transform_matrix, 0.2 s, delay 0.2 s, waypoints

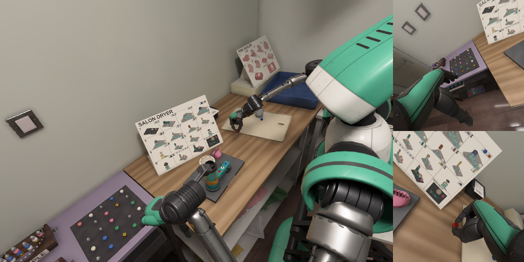R 537 -245 97, 0 0 -100, 97 -26 0, 3, tips 16 34 124, 16 59 125, 7 45 63, -10 42 56, -22 42 51. L 446 429 277, 0 0 -100, -100 0 0, 96, tips 15 12 123, 21 -106 124, 4 -106 125, -13 -107 122, -28 -104 102. Base. Camera 164 602 799, 49 -64 -59, -84 -52 -15
right matrix: 0.259 0.966 0.003 0.537 0.966 -0.259 0.001 -0.245 0.001 0.003 -1.000 0.097; gripper: 0.003; thumb: 0.016 0.034 0.124; index: 0.016 0.059 0.125; middle: 0.007 0.045 0.063; ring: -0.010 0.042 0.056; little: -0.022 0.042 0.051
left matrix: -0.001 -1.000 -0.001 0.446 -1.000 0.001 0.000 0.429 0.000 0.001 -1.000 0.277; gripper: 0.096; thumb: 0.015 0.012 0.123; index: 0.021 -0.106 0.124; middle: 0.004 -0.106 0.125; ring: -0.013 -0.107 0.122; little: -0.028 -0.104 0.102
base: 0.000 0.000 0.000

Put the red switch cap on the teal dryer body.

right matrix: 0.213 0.977 -0.002 0.524 0.977 -0.213 0.004 -0.148 0.003 -0.003 -1.000 0.107; gripper: 0.000; thumb: 0.017 0.045 0.121; index: 0.017 0.049 0.122; middle: 0.007 0.044 0.063; ring: -0.010 0.041 0.057; little: -0.021 0.041 0.052
left matrix: 0.000 -1.000 -0.001 0.445 -1.000 0.000 0.000 0.429 0.000 0.001 -1.000 0.278
